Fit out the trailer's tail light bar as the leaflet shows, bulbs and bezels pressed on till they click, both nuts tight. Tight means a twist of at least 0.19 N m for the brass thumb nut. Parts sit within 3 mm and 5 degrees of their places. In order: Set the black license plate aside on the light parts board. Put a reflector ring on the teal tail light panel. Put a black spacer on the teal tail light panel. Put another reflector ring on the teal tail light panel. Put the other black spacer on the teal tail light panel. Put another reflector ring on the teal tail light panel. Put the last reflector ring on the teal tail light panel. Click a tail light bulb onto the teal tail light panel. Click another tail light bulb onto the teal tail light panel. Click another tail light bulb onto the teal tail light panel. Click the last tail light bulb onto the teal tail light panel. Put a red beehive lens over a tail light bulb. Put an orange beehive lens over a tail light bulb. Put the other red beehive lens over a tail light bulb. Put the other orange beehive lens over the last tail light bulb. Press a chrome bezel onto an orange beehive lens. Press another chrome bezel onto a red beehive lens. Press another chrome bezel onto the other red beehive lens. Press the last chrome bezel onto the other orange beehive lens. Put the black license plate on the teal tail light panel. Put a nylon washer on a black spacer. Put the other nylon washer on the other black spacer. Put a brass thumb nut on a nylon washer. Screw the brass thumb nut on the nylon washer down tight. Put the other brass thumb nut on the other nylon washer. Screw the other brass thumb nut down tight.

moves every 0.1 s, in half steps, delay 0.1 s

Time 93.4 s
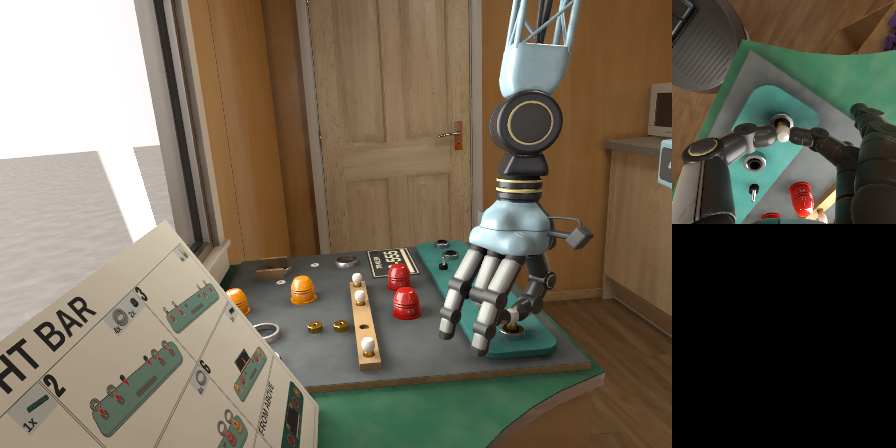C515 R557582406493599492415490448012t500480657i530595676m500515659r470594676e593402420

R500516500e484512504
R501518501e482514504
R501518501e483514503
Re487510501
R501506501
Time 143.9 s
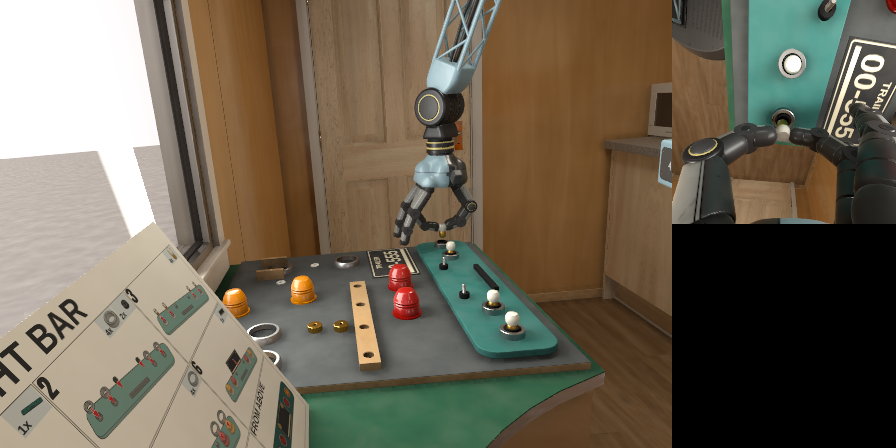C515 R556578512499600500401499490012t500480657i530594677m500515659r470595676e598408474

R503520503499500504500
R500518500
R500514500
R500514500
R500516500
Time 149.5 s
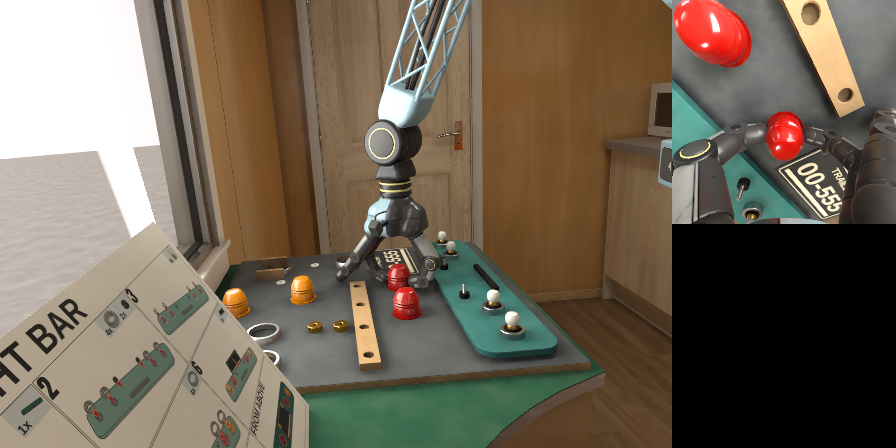C515 R525590466500600500417500556040t500467659i530620661m500530661r470623658e574419437

Rt500505498i500493506m500490496r500492506
Rt500509496i500493505m500488497r500492506
R500494500i500493505r500492506
R500486500500498500500i500495503r500492505
R501474499500496500500r500492505
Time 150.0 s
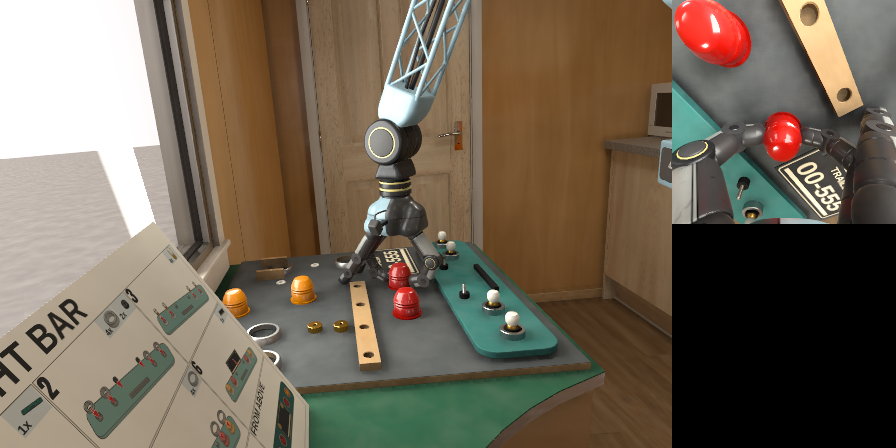C515 R525588466500600500417500556038t500467658i530607671m500528660r470610668e575419437

R504462496500492500500i500501499r500492505
R514450483500482500500r500492505e534464478
R527446468501472499500r500492504e544454474
R541452447501464499500e551452476
R552462433500460500500i500505497r500495502e554454476
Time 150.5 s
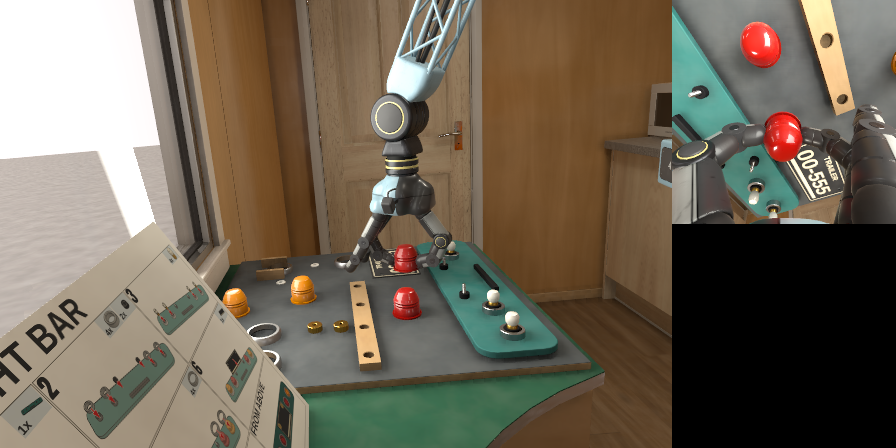C515 R529578462500600500409500542038t500467657i530603673m500528660r470599674e582411433

R558474425500460500500e551460476
R559482423500460497500
R559490423500460497500
R559494423499460499500
R561496422500460500500
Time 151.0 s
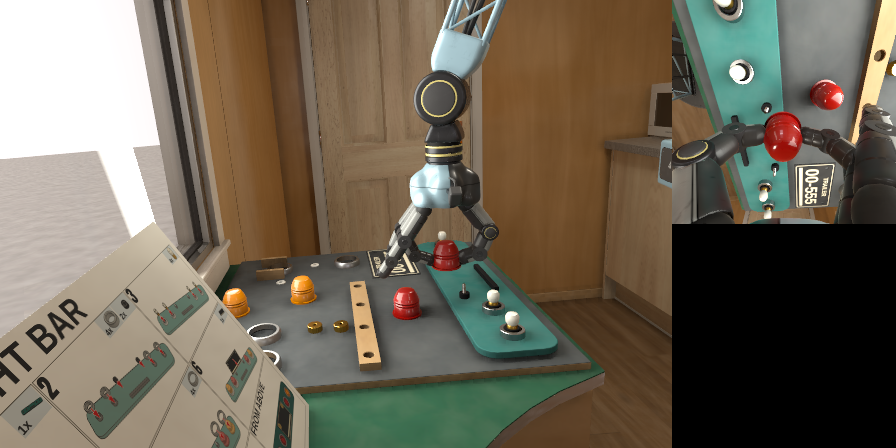C515 R544572442500600500400500506038t500467657i530608670m500528660r470596676e595401427

R559498426500462500500
R549498436499472499500
R538500453499486499500
R520508475
R506514492
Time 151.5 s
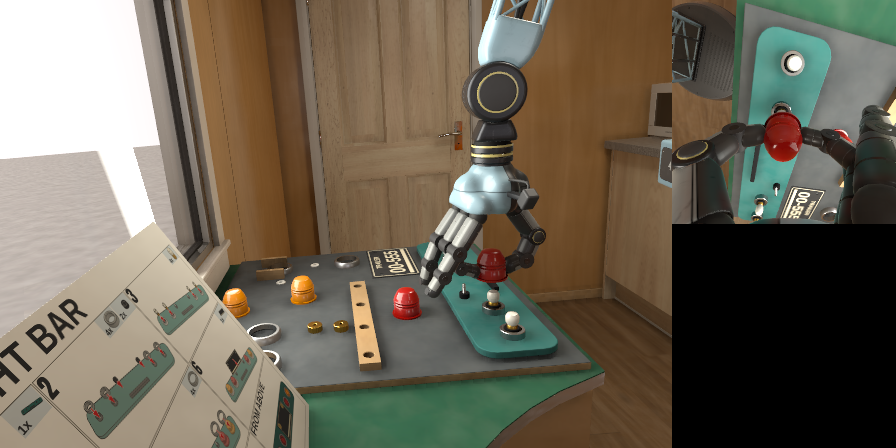C515 R557572426499600500402499481038t500467657i530608670m500528660r470596676e603396422

R499510501
R500504503
hold
hold
hold
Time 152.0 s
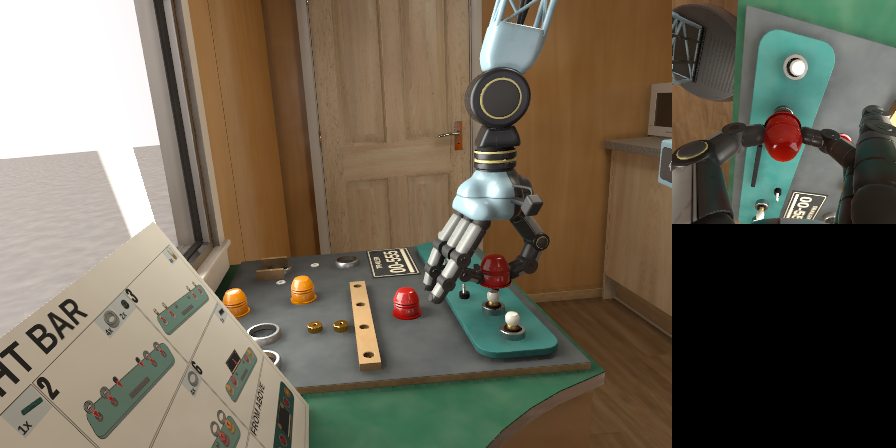C515 R558574426500600500402500481038t500467657i530608670m500528660r470596676e601397422

R499506501500498500500
R499514501
R499522501
R501526501
R501534501
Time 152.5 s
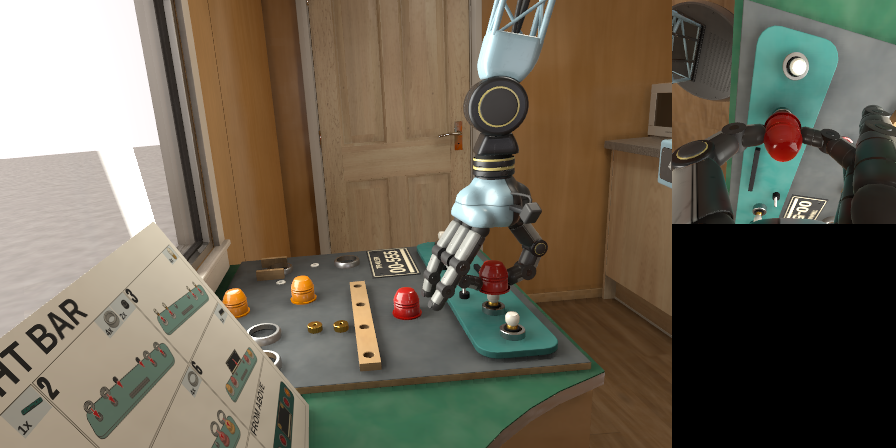C515 R557577426500600500402500480038t500467657i530608670m500528660r470596676e598399422

R500538503
R499536501
R500526500
R501516499
R500510500
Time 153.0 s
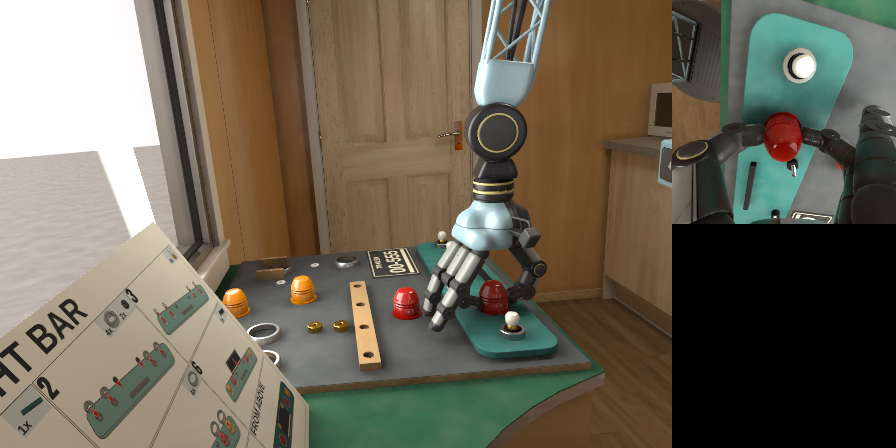C515 R557585426500600500402500480038t500467657i530608670m500528660r470596676e590405423

hold
hold
hold
hold
Rt500503499m500493498
Rt500501500m500499500
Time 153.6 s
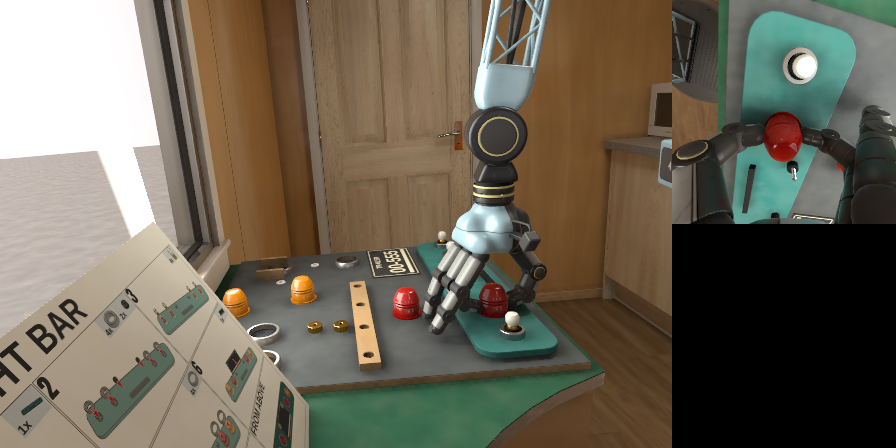C515 R557586426500600500402500480038t500467657i530608670m500528660r470596676e589405423

Rt500499500m500501500
hold
Rt500499500m500501500
Rt500499500
Rt500495502i500501499m500505499r500502499
Rt500494503i500508494m500508502r500514492
Rt500495503i500507495m500506502r500520488
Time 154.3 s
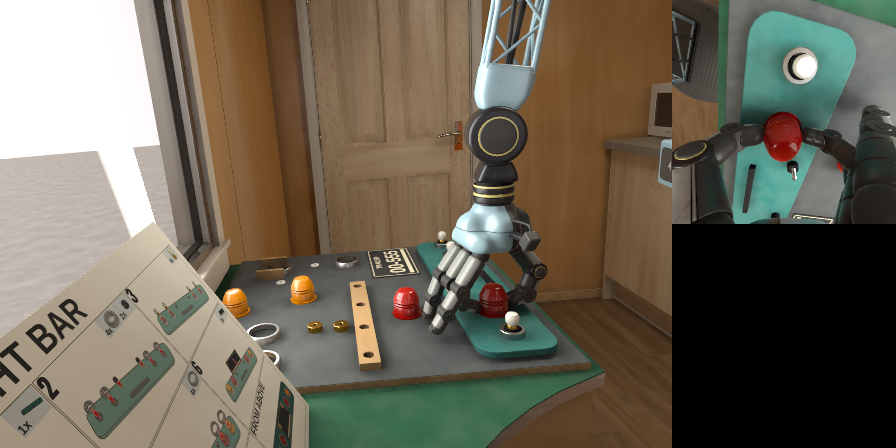C515 R557586426500600500402500480046t500463659i530607671m500532660r470597675e589405423

Rt500499501i500515489m500503502r500520488
Rt500501500r500516489
Rm500499500r500510493
R500494500i500505496
R500484500i500505496r500503497
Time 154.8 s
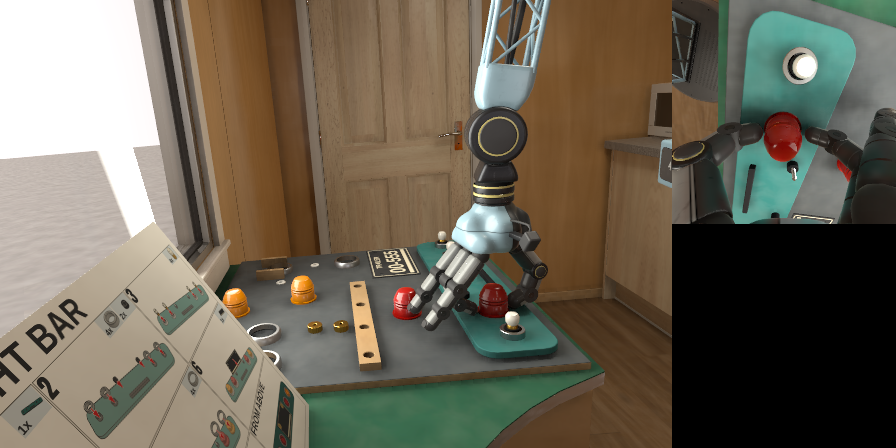C515 R557586426500600500402500480052t500461661i530619662m500537662r470622660e589405423

R501468501i500504496
R503450500
R484444507500504500500i500503497r500504496
R453452520501510499500i500505496
R423468535501516499500
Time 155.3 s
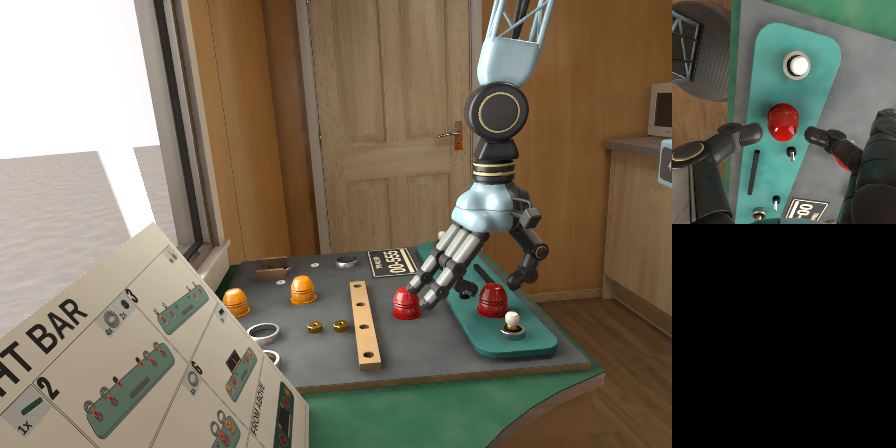C515 R556577426499600500402499481051t500462660i530621660m500536662r470621660e597399423

R404484542499518499500i500503497
R397494546500520500500e457530505
R396498548500520500500e452536502
R396500545500520500500
R396500548501520501500
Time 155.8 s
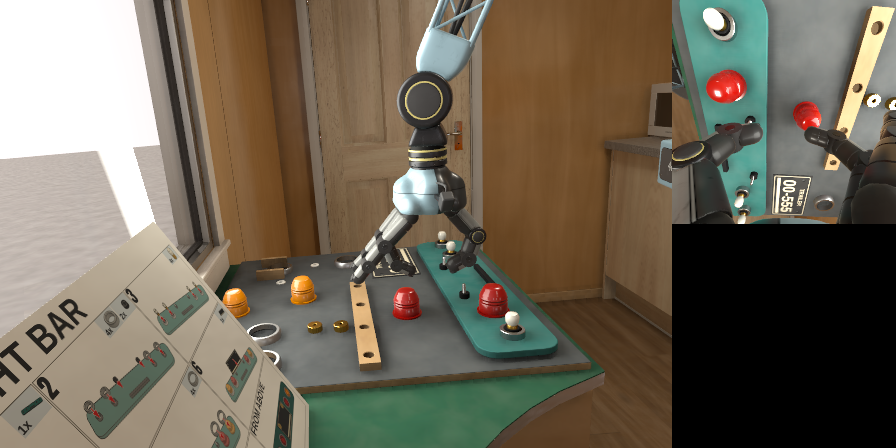C515 R532572437501600500400501498051t500462660i530625657m500536662r470622660e591404424

R394500549500520503500
R396500548500520503500
R397500549500520503500
R397500546501520501500
R396502545500520500500
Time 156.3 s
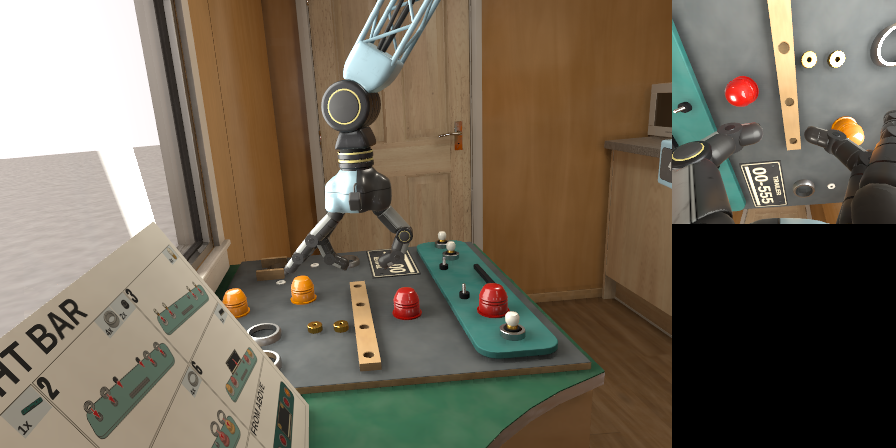C515 R504572450501600500401501517051t500462660i530625657m500536662r470622660e577416427

R394506546500520503500
R409514544500516503500
R430520534500510503500
R456522520e472540505
R480522508500502503500
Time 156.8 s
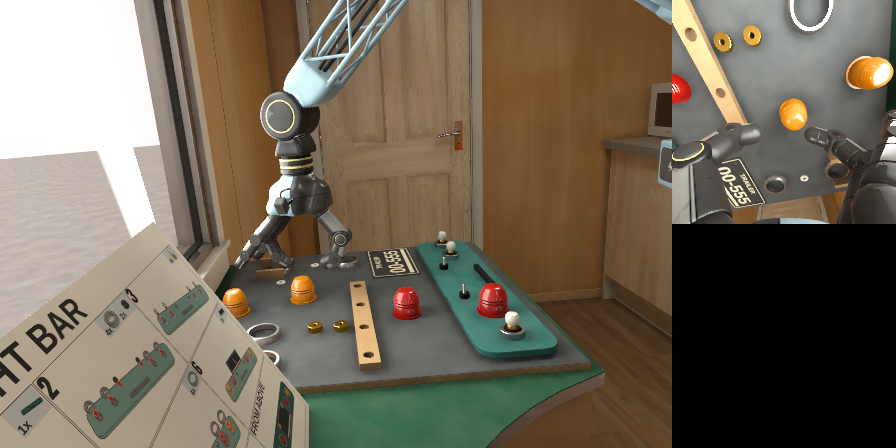C515 R480575461501600500405501532051t500462660i530625657m500536662r470622660e564432431

R497516500
hold
R500502500
hold
hold
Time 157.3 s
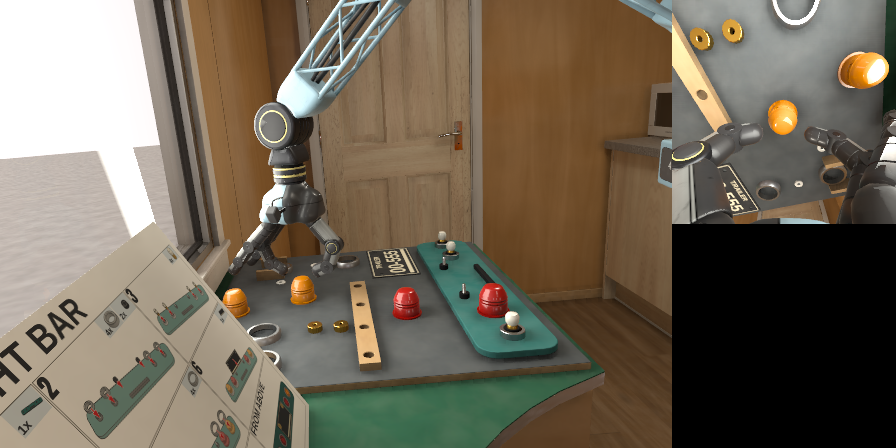C515 R477578462500600500406500533051t500462660i530625657m500536662r470622660e561435431

hold
R501508499
R500520497
R500534497
R500542500
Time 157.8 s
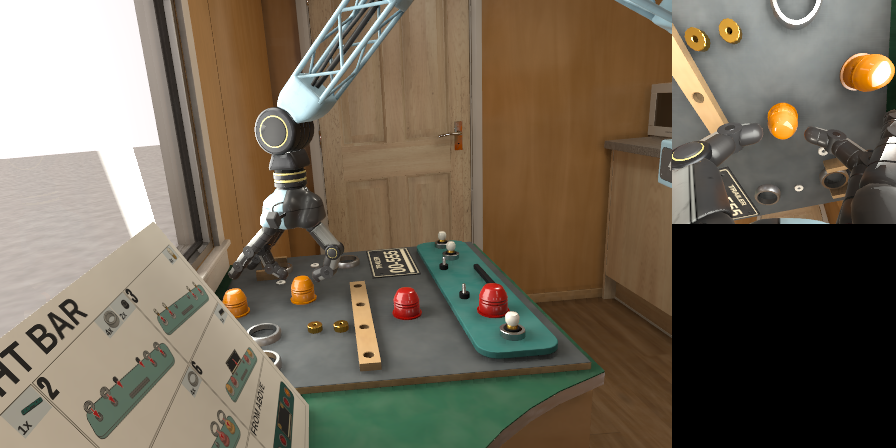C515 R477581461500600500405500533051t500462660i530625657m500536662r470622660e561436431

R500540500
R500530500t500502498m500498498r500503497
R500520500t500506498m500495498
R500510500t500509498m500492498
R500504500t500511499m500490499
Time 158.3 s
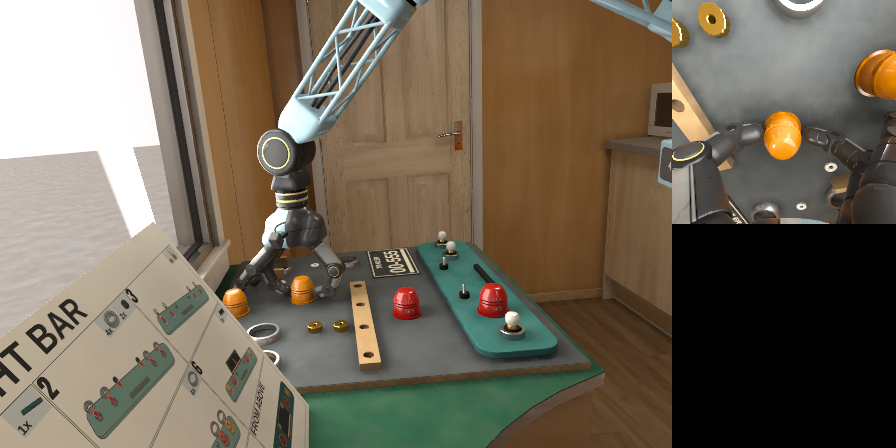C515 R477590461500600500405500533045t500464659i530625657m500533661r470621660e557442432

Rm500494499
Rt500496501i500499501m500497499r500503497
Rt500498499i500494505m500492496r500500499
Rt500501498i500493506m500487494r500496503
Rt500505498i500493506m500489495r500494505
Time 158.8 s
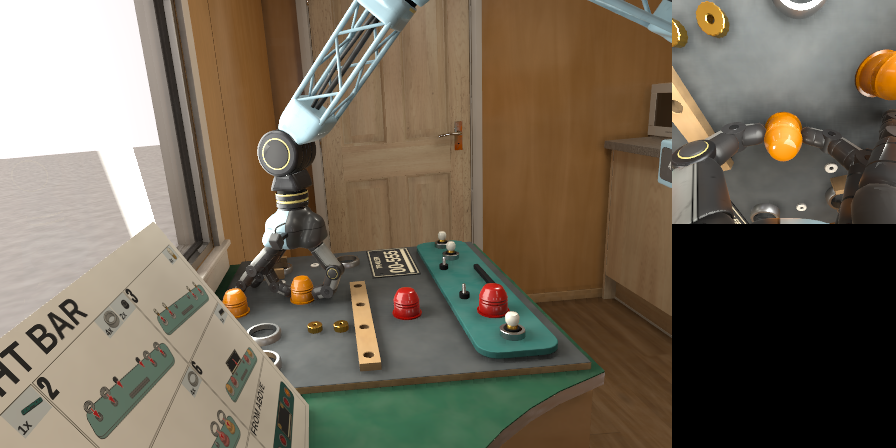C515 R477590461500600500405500533040t500466659i530622659m500529660r470618662e557442432

R500498500t500509496i500492506m500488497r500494504
R500492500i500492506r500496503
R500484500i500492506r500496503
R501470499i500492505r500494504
R507456496i500492505r500497502
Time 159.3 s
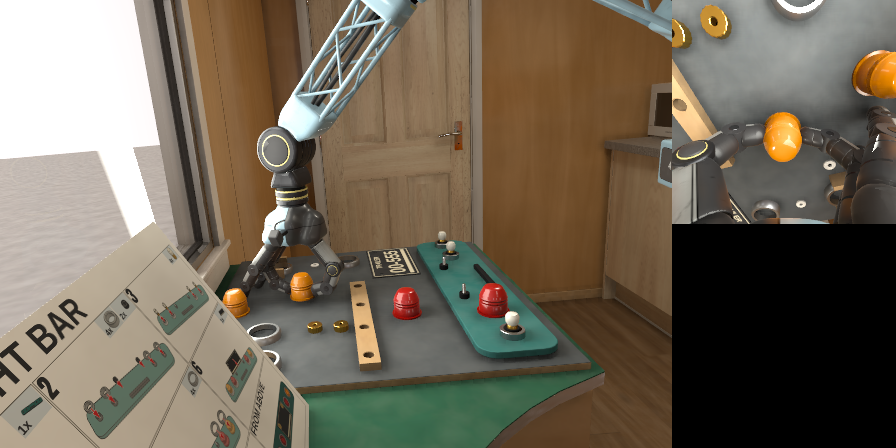C515 R477588461500600500405500533038t500467658i530611668m500528660r470610669e558441432

R526446484i500492505
R547442468i500492504r500499500
R569450453
R582464444t500507498m500487495r500498501
R590478438i500496502r500495503
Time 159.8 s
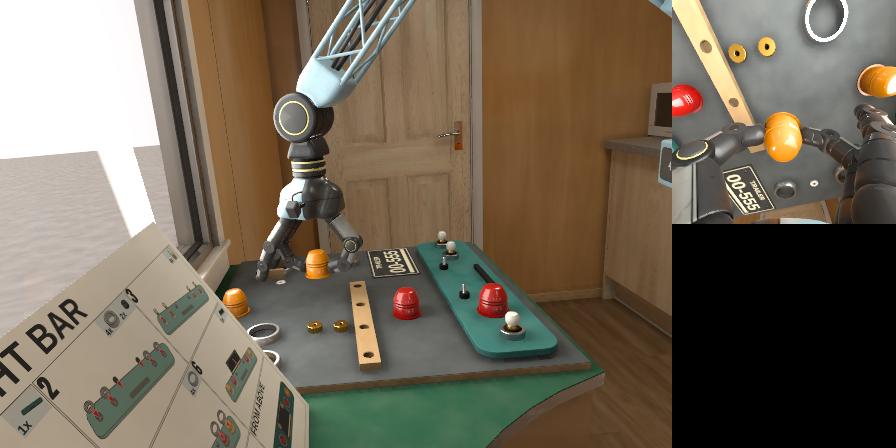C515 R488574454499600500405499533038t500467657i530599674m500528660r470606671e567427428

R592484437
R593490435
R593496435e547458460
R595500437500500497500
R593500435
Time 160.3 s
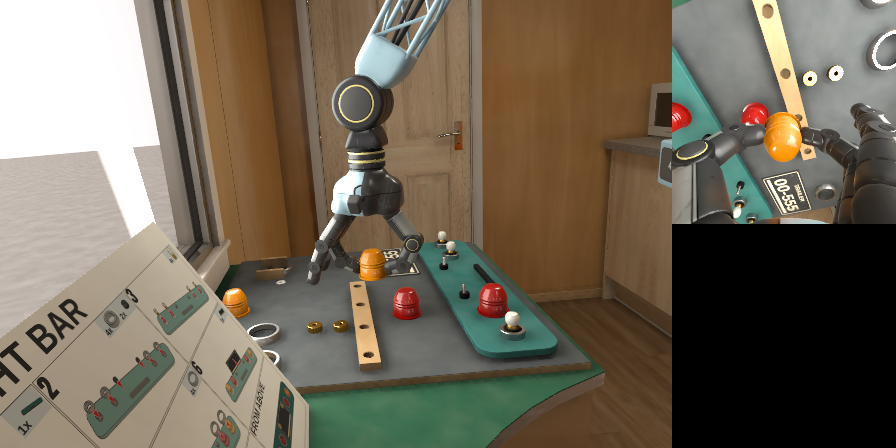C515 R513572437499600500405499533038t500467658i530596676m500528660r470601674e581412419

R593500438
R593500438
R593500435
R593500435
R593500435
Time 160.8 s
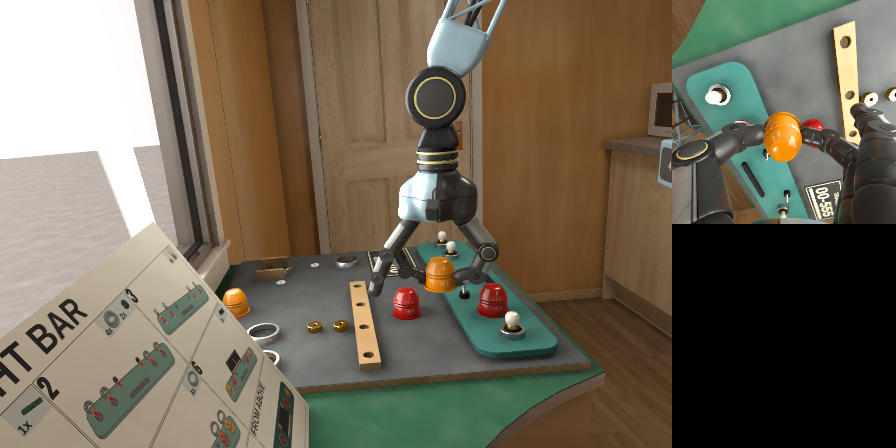C515 R540572418499600500406499533038t500467658i530595676m500528660r470601674e597401409

R590500438
R577500448
R557500461
R532508478
R511512492
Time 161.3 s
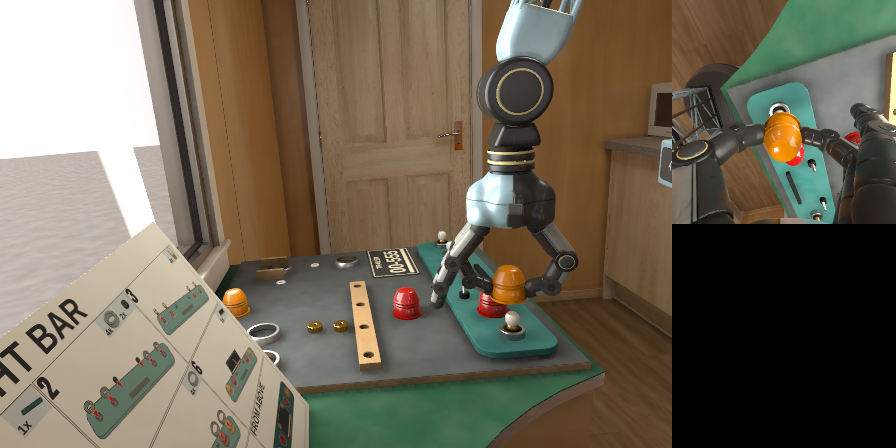C515 R557572407499600500405499533038t500467658i530595676m500528660r470601674e605397405

R501510499
hold
hold
hold
hold
R499508501
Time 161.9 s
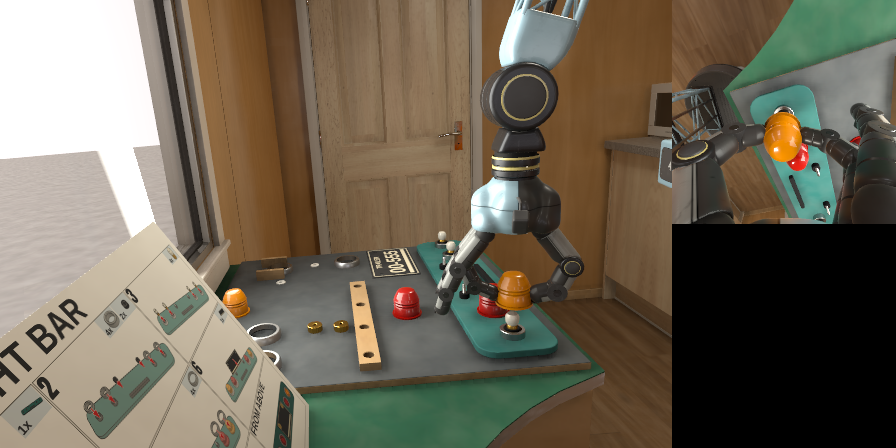C515 R558573406500600500405500533038t500467658i530595676m500528660r470601674e604398404

R499514501
R497522500
R499526499
R500534500
R500540500
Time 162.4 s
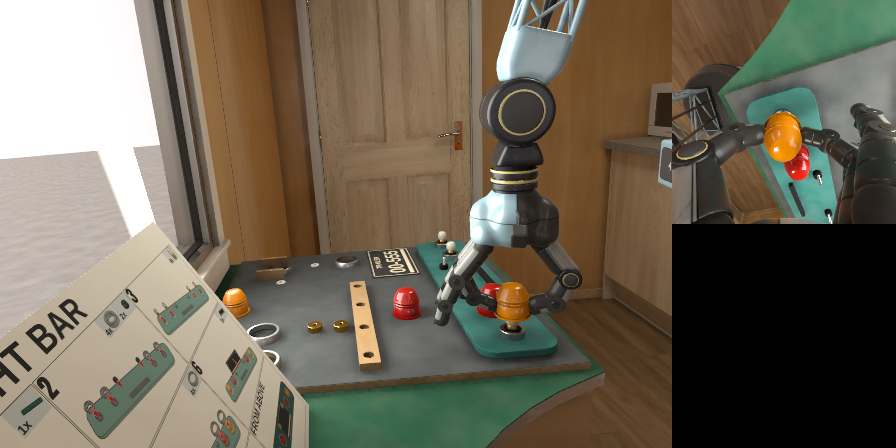C515 R557579406500600500405500532038t500467658i530595676m500528660r470601674e600401404

R500534500
R500526500
R500516500
R499510501
R500504500
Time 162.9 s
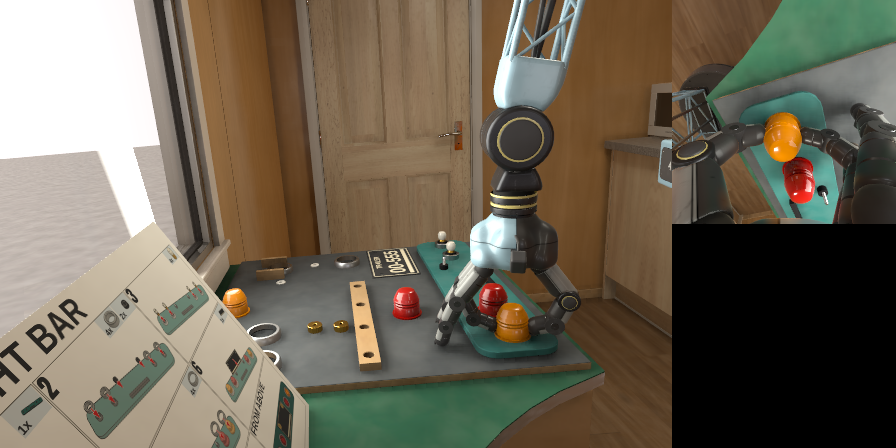C515 R557586406500600500405500532038t500467658i530595676m500528660r470601674e592406404

hold
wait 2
Rt500504499m500493498
Rt500501500m500499500
Rt500499500m500501500
hold
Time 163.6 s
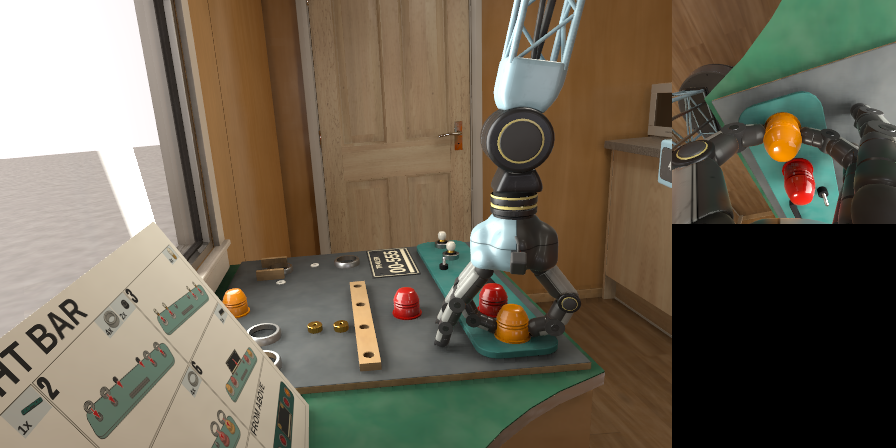C515 R557586406500600500405500533039t500466658i530595676m500528660r470601674e592406404

Rt500499500
Rt500499500m500501500
Rt500495502i500502499m500505500r500502499
Rt500494503i500515492m500508502r500512492
Rt500496503i500520488r500517488
Rt500499501i500520487m500503502r500517488
Rt500501500i500514490r500513490
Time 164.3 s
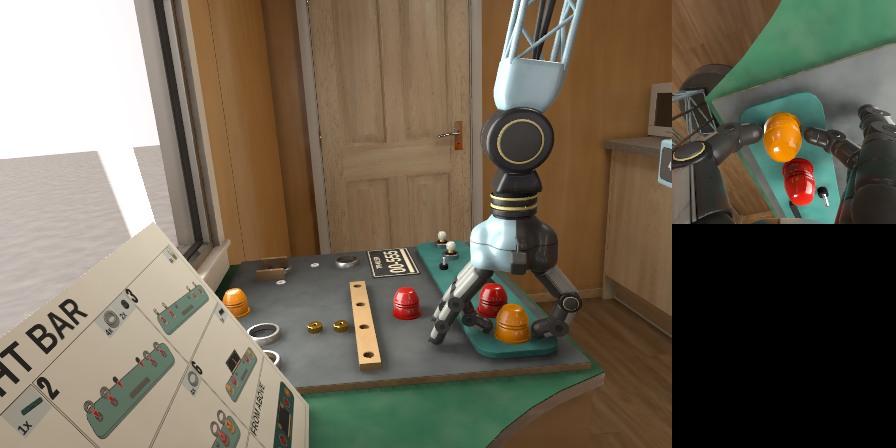C515 R557586406500600500405500533052t500460660i530607670m500536662r470610668e592406404

Ri500510492m500499500
R500494500i500507494r500503497
R500486500r500503497
R501472501r500504496
R501456501
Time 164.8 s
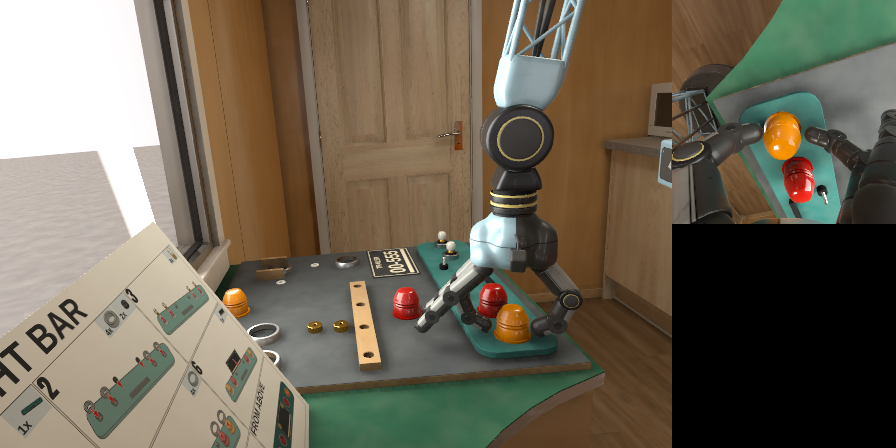C515 R557585406500600500405500533051t500462661i530624658m500536662r470621660e593405404

R493448507500508500500
R483452517500524500500
R468466531500538500500
R457480542500548497500e499504487
R451490547500554497500
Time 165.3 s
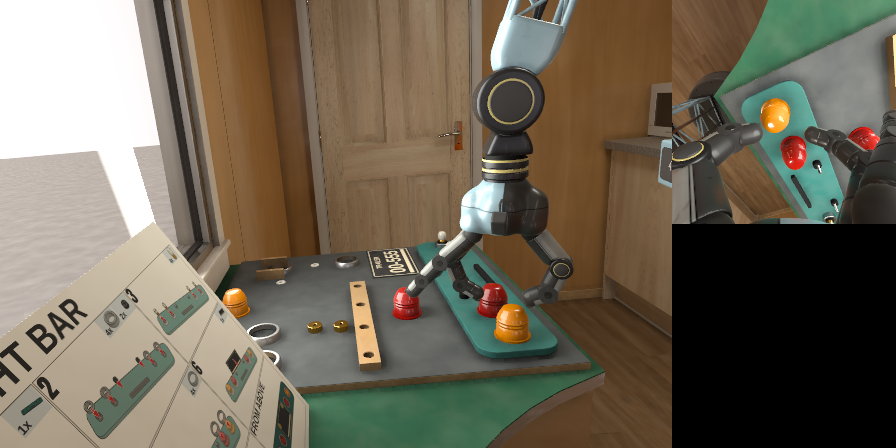C515 R554574410499600500412500547051t500462660i530624657m500536662r470621660e602399404

R448496547500554500500
R448500550501554501500
R450500551501554501500
R450500549500554500500
R450502549500554500500
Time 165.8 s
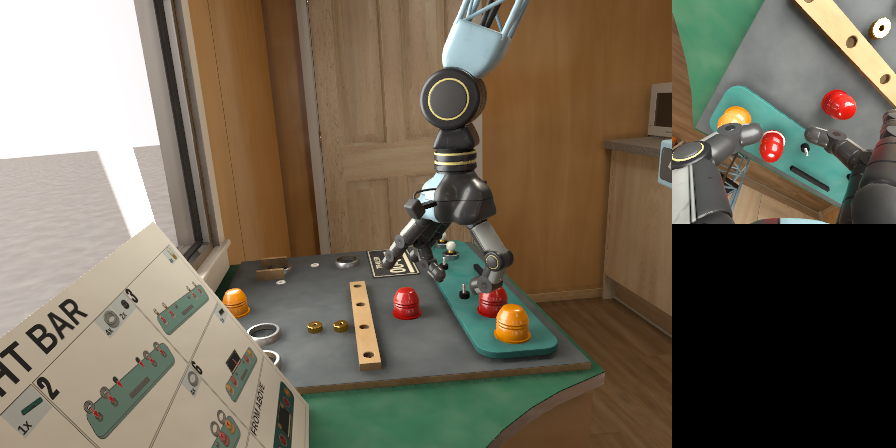C515 R539572423500600500450500586051t500462660i530624657m500536662r470621660e595405402

R451504550500554500500
R450508549501554501500
R454512544501544501500
R463520536500528500500
R476522524500514500500
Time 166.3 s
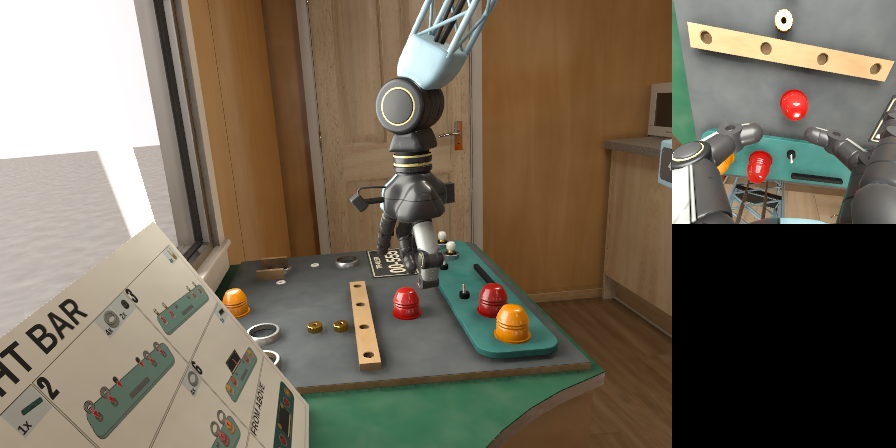C515 R526574436500600500493500600051t500462660i530624657m500536662r470621660e585413401

R488522511
R497514503
R500506500
hold
R501500499
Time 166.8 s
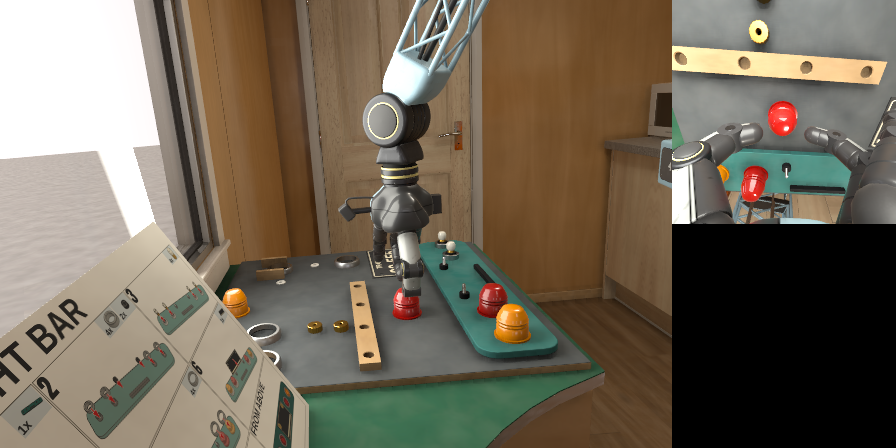C515 R524578438501600500497500600051t500462660i530624657m500536662r470621660e582416402

hold
hold
hold
R501510501
R503520500
R501534499
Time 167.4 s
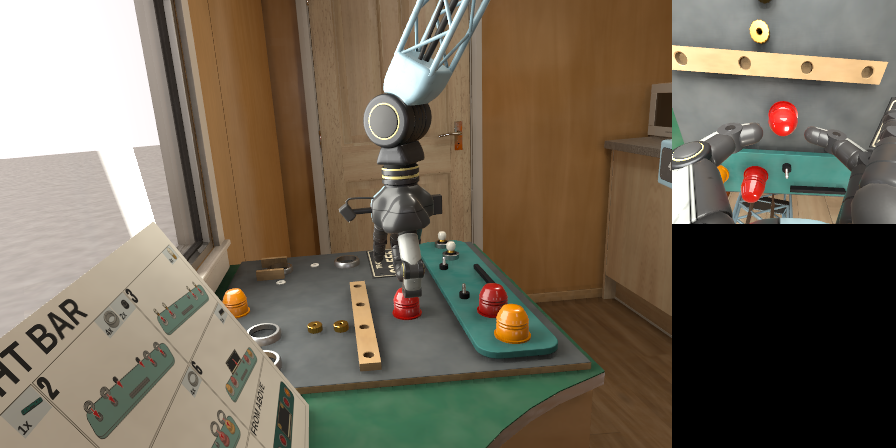C515 R524580438500600500497500600051t500462660i530624657m500536662r470621660e581417402

R500540500
R500540500
R500530500t500502498m500498498r500504497
R500520500t500505498m500495498e489512500
R500510500t500509498m500492498e494506500
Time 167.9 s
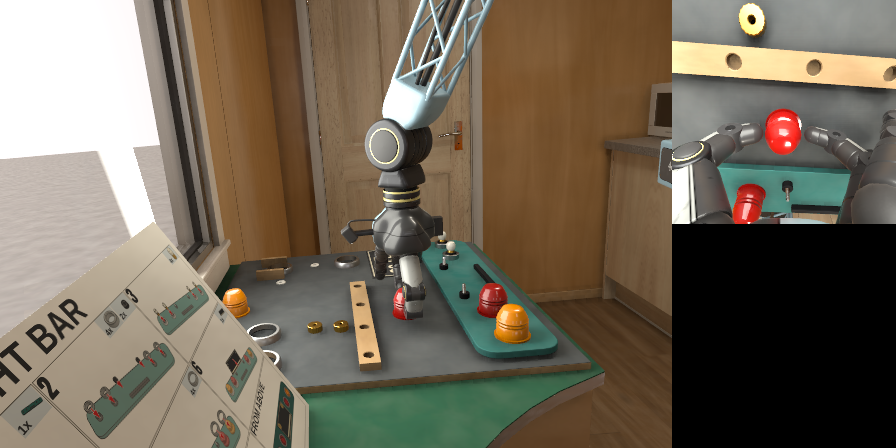C515 R524588438501600500496500600051t500462660i530624657m500536662r470622660e576421403

R500504500t500511499m500490499e499502501
Rm500493499e500498500
Rt500496501m500497499r500499501
Rt500498499i500494505m500492496r500495505
Rt500502498i500493506m500487494r500493506
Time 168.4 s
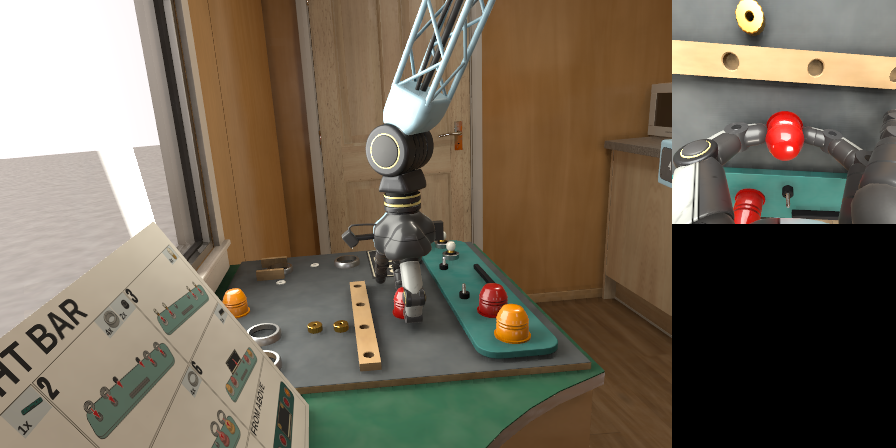C515 R524590438500600500497500600040t500467659i530624657m500530661r470624657e575422403

Rt500505498i500492506m500489495r500492506
Rt500509496i500492506m500488497r500491507
R500494500i500492506r500494505
R500486500i500492505r500495504
R501472501499496501500i500492505m500488496
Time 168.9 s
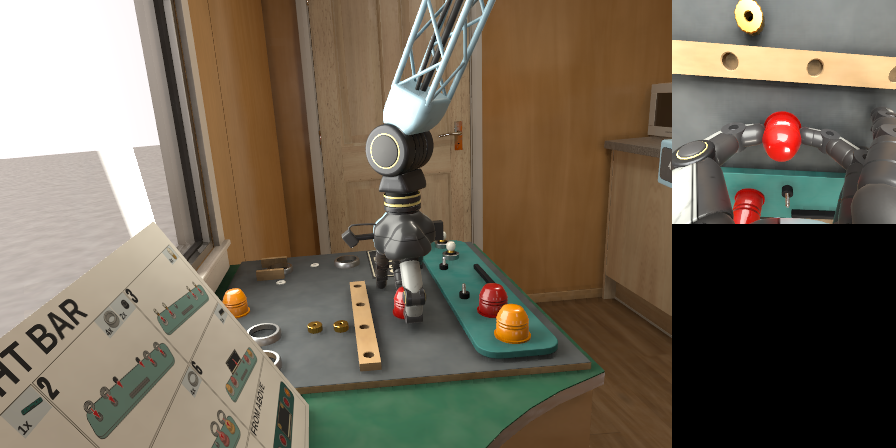C515 R524589438500600500497500600038t500466658i530612667m500528660r470611668e576421402

R504460504499488501500i500492505r500498501
R514450520500474500500i500492505
R522446537500460500500i500492505
R533450560500452500500i500493504r500502498
R542462576500448500500
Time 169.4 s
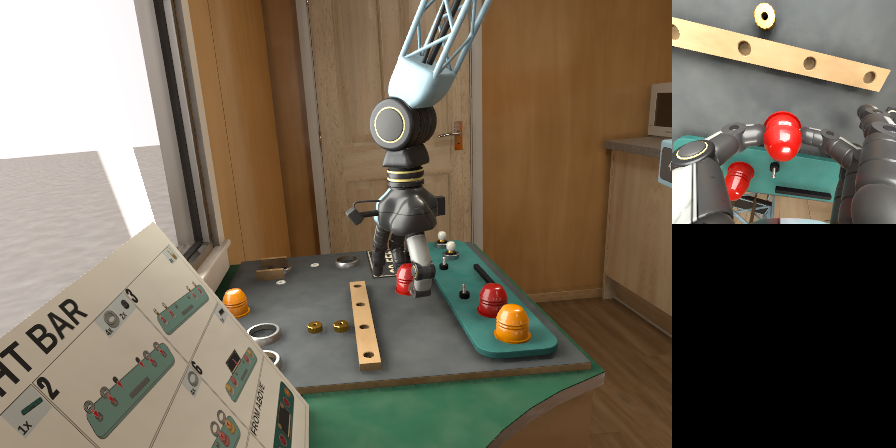C515 R527579441500600500479500598038t500467658i530601673m500528660r470604673e582413407

R547474583501446499500
R549482586501444499500
R549488586501444499500
R551492587500446500500e520484575
R549496586500446497500e520488575
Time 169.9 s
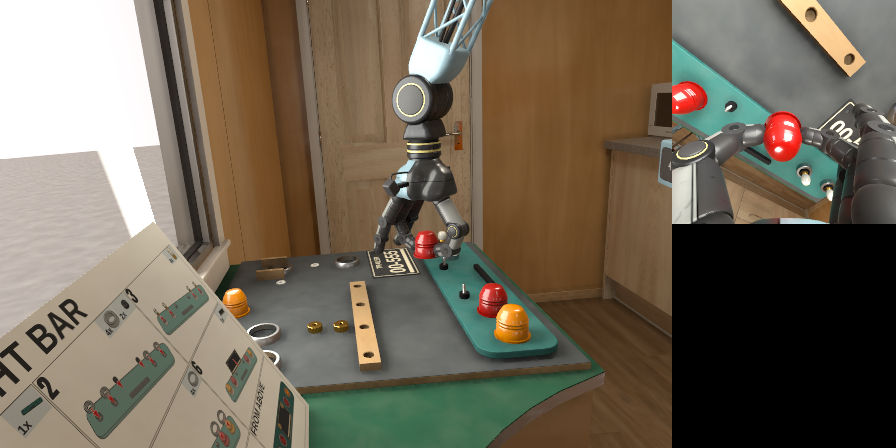C515 R540572465500600500430500571038t500467658i530597676m500528660r470602674e591403432

R549498586501446499500e523490578
R549498589501446499500e524490577
R549500586500448500500e524492574
R543500570500462500500
R533502554500480500500
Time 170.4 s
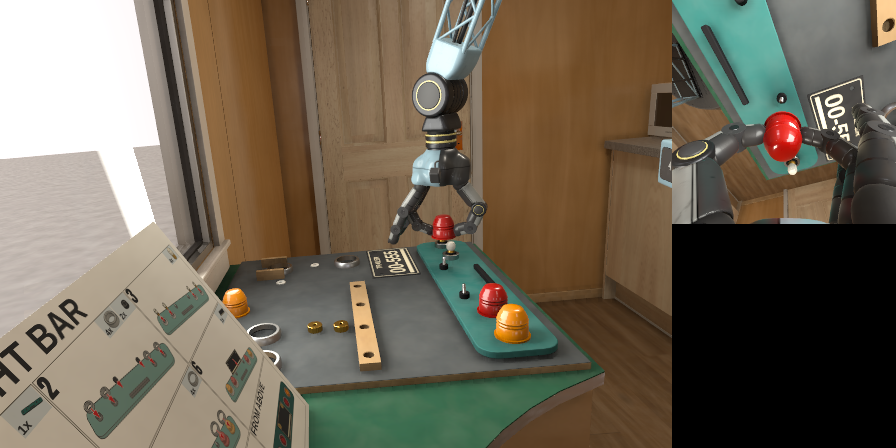C515 R552571485500600500406500534038t500467658i530597676m500528660r470602674e596401449

R518506530501492499500
R505512511
R499510501
hold
hold
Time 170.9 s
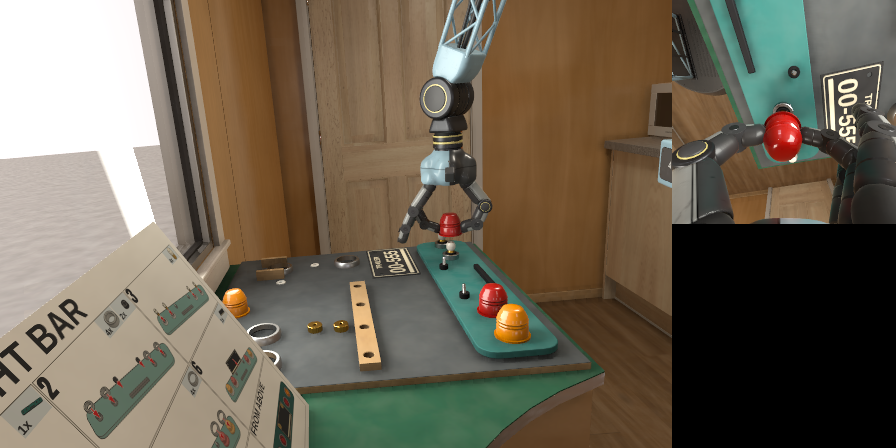C515 R556573493500600500403500524038t500467658i530597676m500528660r470602674e597402455

hold
hold
R500508497
R501514496
R501522496
